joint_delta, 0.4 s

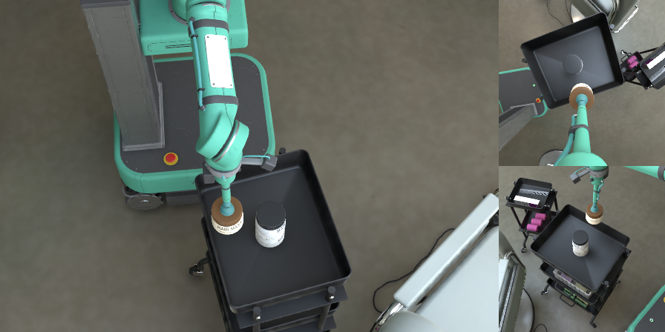R joints 88 40 5 60 -26 89 -114, 83 -675 880, 0 0 -100, 0 -100 0, 0. Torso joints 432. Camera 68 -1337 2291, 5 48 -88, 100 -10 0

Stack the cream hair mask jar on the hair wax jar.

R437490508508503492566500
